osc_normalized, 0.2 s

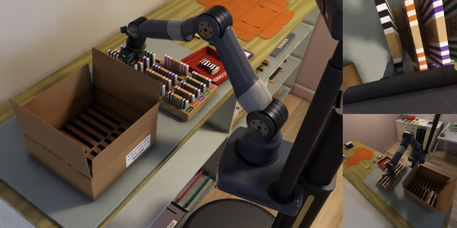R 667 -156 107, 28 -7 -96, -24 -97 0, 14. Base. Camera 66 1012 1121, 23 -68 -70, -93 -37 6

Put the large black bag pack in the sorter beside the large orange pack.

[0.007, -0.002, -0.072, -0.001, 0.010, 0.000, 0.81, 0.000, 0.000, 0.000]
